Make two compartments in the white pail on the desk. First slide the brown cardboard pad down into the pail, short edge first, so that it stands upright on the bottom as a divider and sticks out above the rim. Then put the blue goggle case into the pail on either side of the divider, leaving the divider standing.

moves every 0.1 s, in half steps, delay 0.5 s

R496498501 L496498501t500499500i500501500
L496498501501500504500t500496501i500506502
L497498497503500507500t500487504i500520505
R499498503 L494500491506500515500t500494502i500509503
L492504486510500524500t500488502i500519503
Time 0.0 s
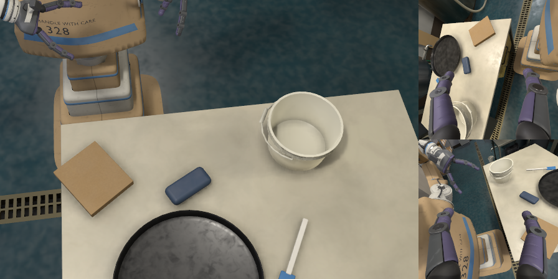C562 R423764473583555510491531405126t500426646i500574647e320757461 L487785502467579448461539583126t500575646i500426647e543766571

L491506482512500530500t500507497i500489496
L491508478513500533500
L487508473516500535500
L485510469516498535500i500494498
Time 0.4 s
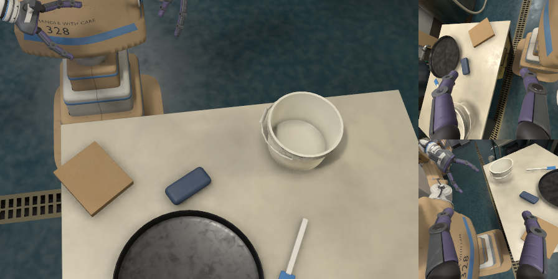C562 R423764473583555510491531405126t500426646i500574647e320757461 L486785501464578449460536584112t500566649i500437650e543767570

L485512467517498532500
L484514465517498532500
L482518460520498533500
L478520457520496533500e501554454
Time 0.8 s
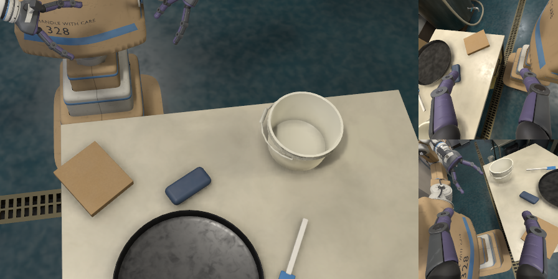C562 R423764473583555510491531405126t500426646i500574647e320757461 L484787497447572456454519587122t500571646i500432648e549774561

L476522451522496532500e498538475
L474524446522496532500
L470528437523494530500
L466534427524492527500
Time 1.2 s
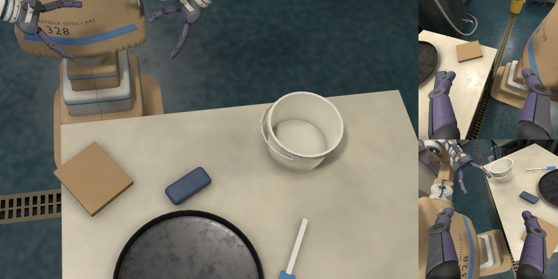C562 R423764473583555510491531405126t500426646i500574647e320756461 L481790490431563465452496587126t500572646i500429647e552785547

L461538419522490523500
L455542415523488519500
L452544414520486511500
L450544414517486504500
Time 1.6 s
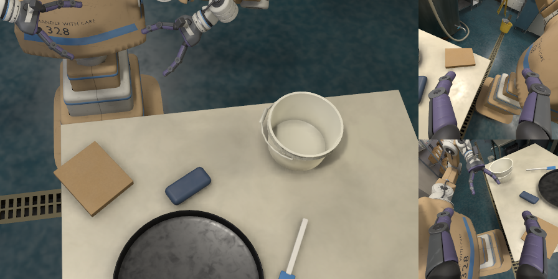C562 R423764473583555510491531405126t500426646i500574647e320756461 L476795479418550473454470584126t500572646i500429647e552794540

L448546413514484497500
L446546414512484493500e456508418
L447546416510482487500e455502425
L449546417507480484500e451498427
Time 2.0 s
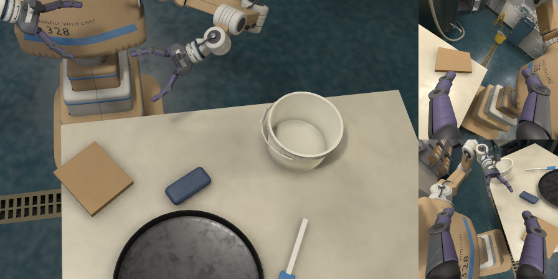C562 R423764473583555510491531405126t500426646i500574647e320756461 L468804462412541475456449574126t500572646i500429647e549803525

L448546419503478481500e451490431
L446548418502478478500e448482435
L445550421498476475500
L443552422496476474500
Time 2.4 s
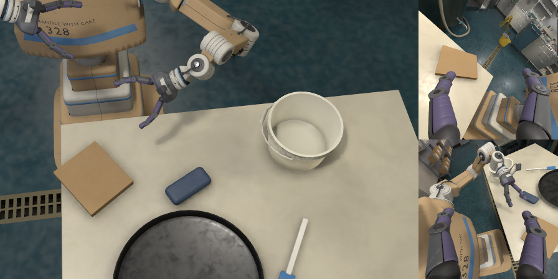C562 R423764473583555510491531405126t500426646i500574647e320756461 L458814444415545472449442563126t500572646i500429647e541808507

L444552425495476472500
L445554427493476471500
L443556428490476470500
L443560432489476468500
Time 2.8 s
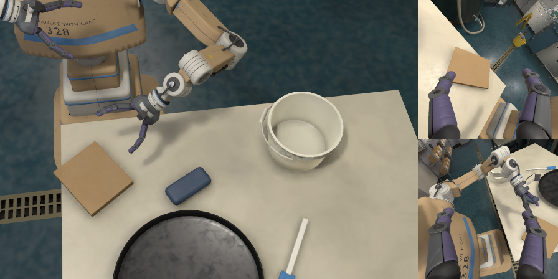C562 R423764473583555510491531405126t500426646i500574647e320756461 L448825426426556464434447553126t500572646i500429647e531806493

L443564434488474466500
L447566437487476468500
L454568445486478471500e392494479
L467566455487480473500e400488486
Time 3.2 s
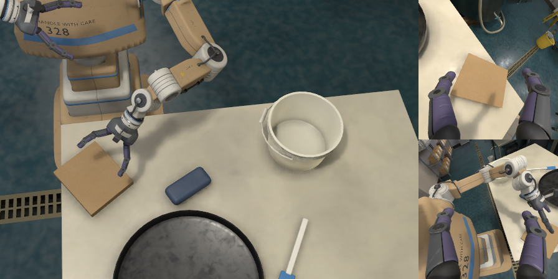C562 R423764473583555510491531405126t500426646i500574647e320756461 L437838411444568452418463543126t500572646i500429647e515804481

L480552465487484477500e413490494
L489534478490490485500e439492499
L497518488493494492500e466494501
hold
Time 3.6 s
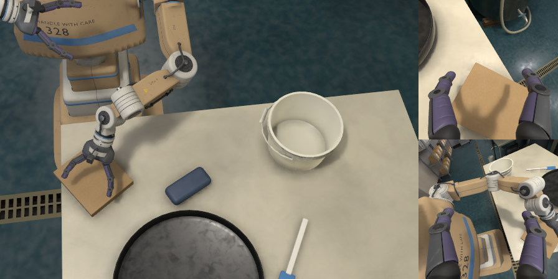C562 R423764473583555510491531405126t500426646i500574647e320756461 L425852397468574441406484531126t500572646i500429647e493804472

hold
hold
hold
hold
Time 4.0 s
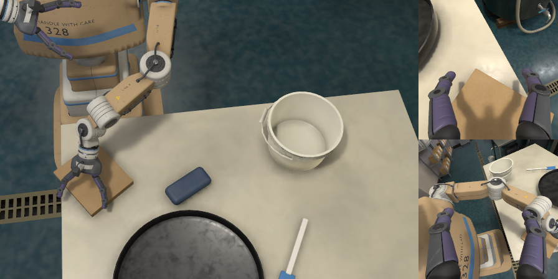C562 R422764473583555510491531405126t500426646i500574647e320756461 L421863390484574434403499523126t500572646i500429647e476802470

hold
L503494503
hold
hold
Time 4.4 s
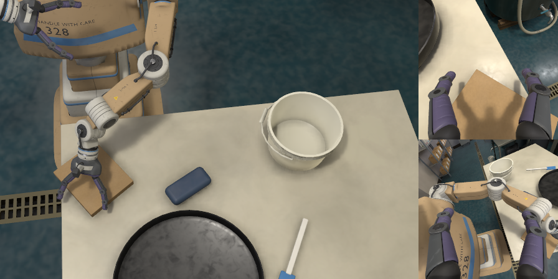C562 R423764473583555510491531405126t500426646i500574647e320756461 L422864390485573433402500522126t500572646i500429647e475801470

L501496504
hold
L501500504
L504522505
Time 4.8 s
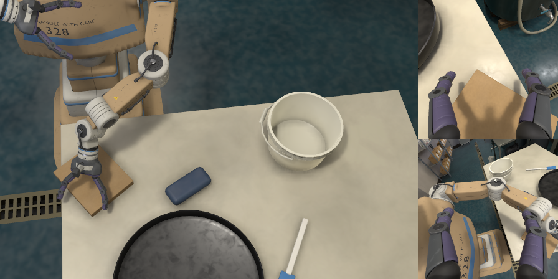C562 R423764473583555510491531405126t500426646i500574647e320756461 L422863390485573433402500522126t500572646i500429647e475801470

L506542504e493516503
L506546504e491516504
L503534507
L506524521
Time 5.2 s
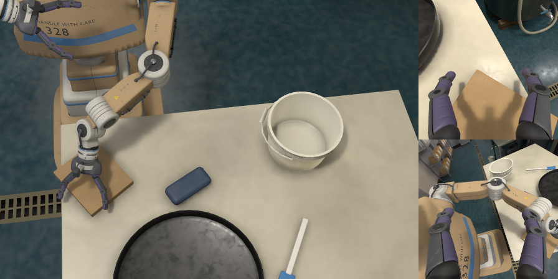C562 R423764473583555510491531405126t500426646i500574647e320756461 L422863390485573433402500522126t500572646i500429647e475801470

L512516536498502501500
L520508555500506500500
L526502571500510500500
L533498582500514500500
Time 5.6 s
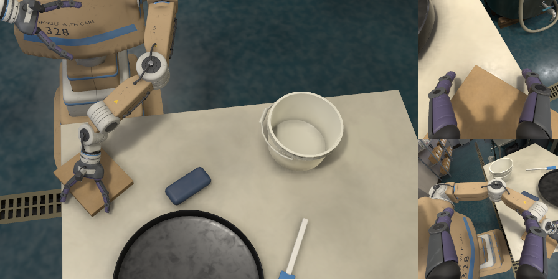C562 R423764473583555510491531405126t500426646i500574647e320756461 L422871390485573433402500522126t500572646i500429647e475804471

L534498585500516500500
L537498586502518499500
L534498585502518499500
L534498585500518500500t500499500
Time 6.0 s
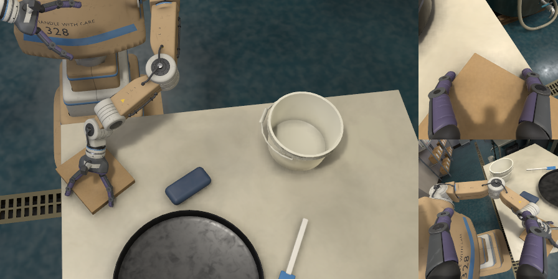C562 R423764473583555510491531405126t500426646i500574647e320756461 L425874398483573433403500524126t500572646i500428647e482806471

L535500587500518500500
L535498587502518499500
L534498584502518499500
L529498572500516500500t500500501
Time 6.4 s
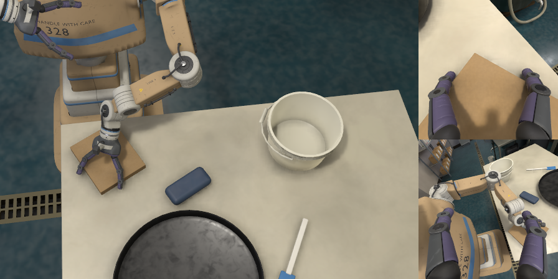C562 R423764473583555510491531405126t500426646i500574647e320756461 L432874415476573436406500535126t500572646i500428646e499806474

L522500556500512500500
L516500539500508500500
L509498529502506499500
L504498516
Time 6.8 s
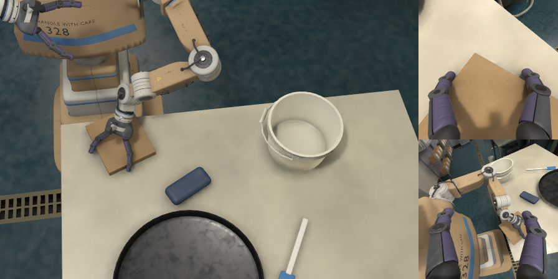C562 R423764473583555510491531405126t500426646i500574647e320756461 L438874433468573439411500546126t500572646i500428646e513805479

L500498506500502500500
hold
Lt500500499
L500494500
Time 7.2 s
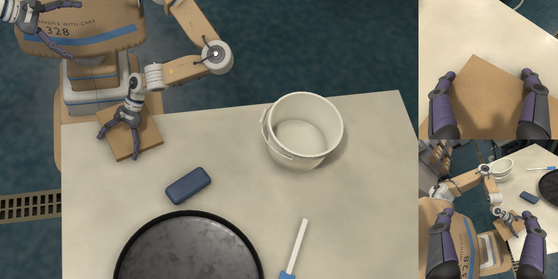C562 R423764473583555510491531405126t500426646i500574647e320756461 L442875444464573441415500553126t500572647i500428646e523806486

L497470497i500501500
L495444493501500502500t500494500
L499436496502498510500t500487500
L506444504506498519500
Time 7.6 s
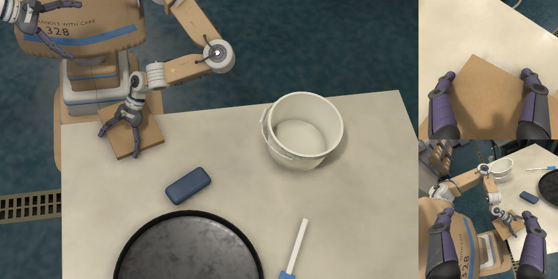C562 R423764473583555510491531405126t500426646i500574647e320756461 L443875445463573442416500554126t500572647i500428646e524806487

L518460512509496529500t500492500
L527470519512496534500t500495500
L534480525513494538500t500496500
L537484528513494538500t500496500
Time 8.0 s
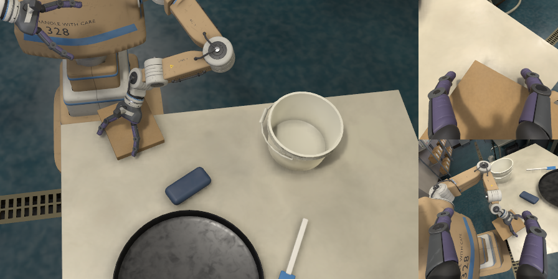C562 R423764473583555510491531405126t500426646i500574647e320756461 L442868444462572442416499554122t500568646i500429646e523801485

L541488533513492538500t500496500
L543490537514490535500t500496500
L544494540514490535500t500497500
L544496545514490535500t500497500
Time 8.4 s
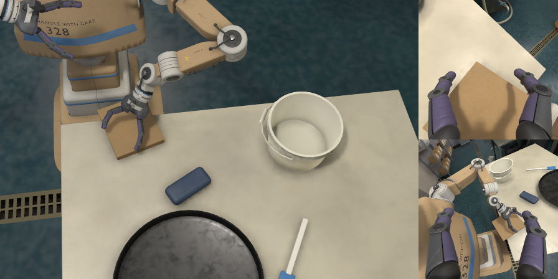C562 R423764473583555510491531405126t500426646i500574647e320756461 L446860447450567446416478551111t500556646i500429646e533799494

L545500549514488535500
L542502550513486533500t500498500
L541504555516486535500t500504501i500502501
L538506558516486535500t500495501i500524505
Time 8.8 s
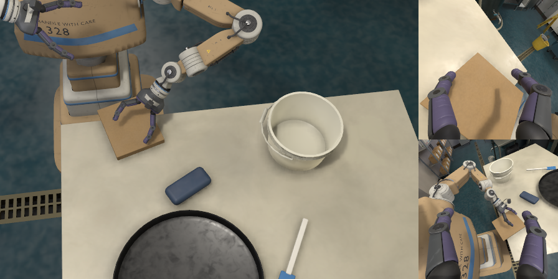C562 R423764473583555510491531405126t500426646i500574647e320756461 L454858453437558448422453542106t500551646i500429646e545802513

L537512560515484533500t500479499i500547502
L532514563513484533500t500466494i500560493
L524514566512482534500t500472493i500547488
L519516568512482534500t500522501i500490497
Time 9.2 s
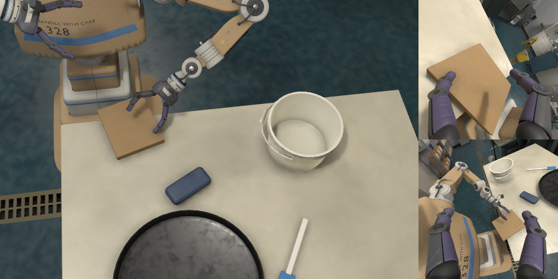C562 R423764473583555510491531405126t500426646i500574647e320756461 L463858463429547447433432529103t500549646i500429647e551801532

L509520570511480532500t500520504
L499524574509480533500t500502502i500485503
L484528573506480532500t500498500i500489501
L468532571505478533500i500494500
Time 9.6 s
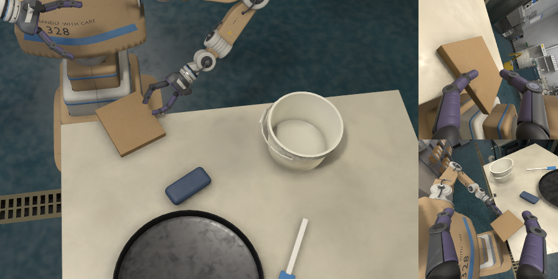C562 R423764473583555510491531405126t500426646i500574647e320757461 L471860475425535443449415515024t500524643i500483647e552798545

L446538565503478533500
L428540552499478530500
L417538529498480527500
L418534505497482520500e422616516
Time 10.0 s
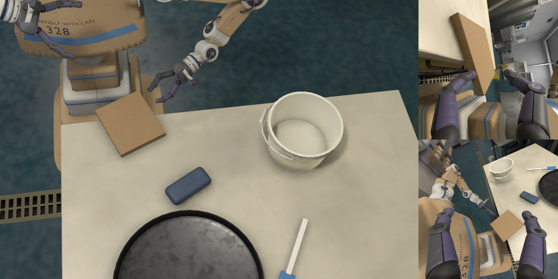C562 R423764473583555510491531405126t500426646i500574647e320757461 L473864489427522435469405503047t500533646i500470647e551800549

L436526487497486514500e437578515
L464516480499492507500
L486506486
L493502494501498502500
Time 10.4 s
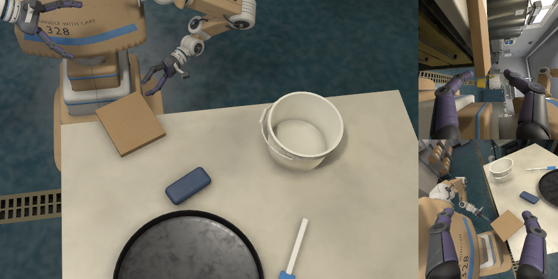C562 R423764473583555510491531405126t500426646i500574647e320757461 L462872501434507425490400499057t500537646i500464647e545822546

hold
L499498503500500500500
L498496501499500498500t500494500i500506500
L488496496499492498500t500488500i500512500
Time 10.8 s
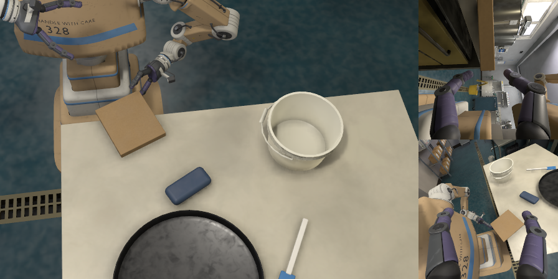C562 R423764473583555510491531405126t500426646i500574647e320756461 L451877498440500420500400501057t500537646i500463647e532840548

L473494487500484500500t500495499i500507499
L468494468502484499500t500484496i500523494e468528511
L470494452502490499500t500495499i500506499e477522496
L481496452t500484495i500521493
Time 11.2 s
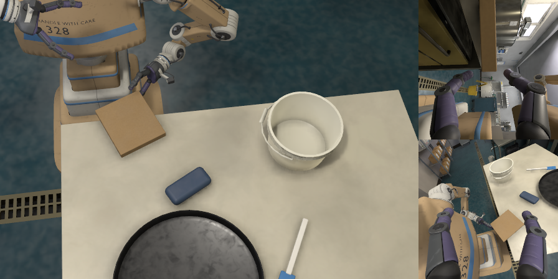C562 R423764473583555510491531405126t500426646i500574647e320756461 L451877498440500420500400500057t500537646i500463647e531841548

L487496462499498498500t500504502i500493503
L491496471i500491503
L492498480t500506503i500490504
L496498489t500503501i500495502
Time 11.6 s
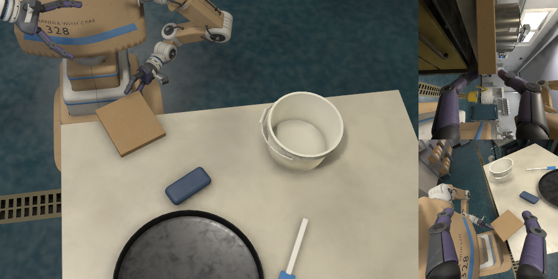C562 R423764473583555510491531405126t500426646i500574647e320756461 L446877493448500415500400500026t500523644i500480644e526845549

L499498496t500501500i500499500
Lt500499500i500502499
Lt500494500i500508499
Li500506500
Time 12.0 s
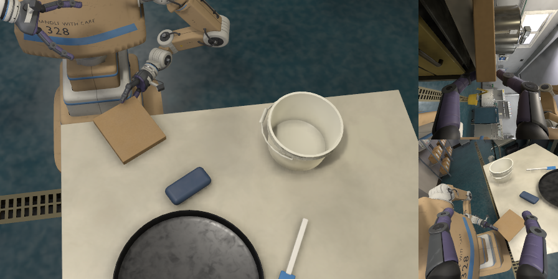C562 R423764473583555510491531405126t500426646i500574647e320756461 L444876485449500414499400500031t500524646i500476646e524847546

Lt500494500i500506500
Lt500494500i500506500
Lt500494500i500501500
Lt500494497i500510496
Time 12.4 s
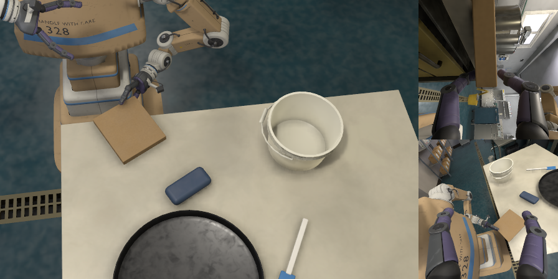C562 R423764473583555510491531405126t500426646i500574647e320756461 L444876484449500414499400500034t500525646i500475647e524847545

Lt500481491i500529486
Lt500471483i500544473
Lt500468480i500547468
Lt500468481
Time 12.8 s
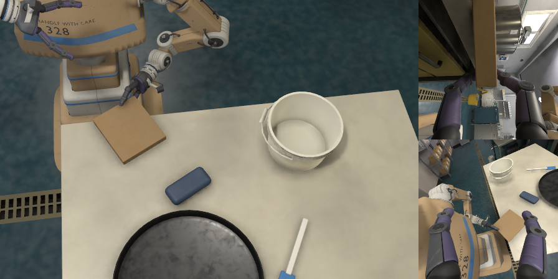C562 R423764473583555510491531405126t500426646i500574647e320757461 L444877484449501414499400500021t500518647i500480648e524847545

hold
hold
hold
hold
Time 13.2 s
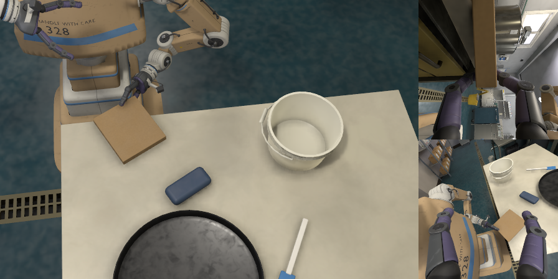C562 R423764473583555510491531405126t500426646i500574647e320757461 L444877484449501414499400500017t500516645i500483646e524847545

L496498501
hold
hold
hold
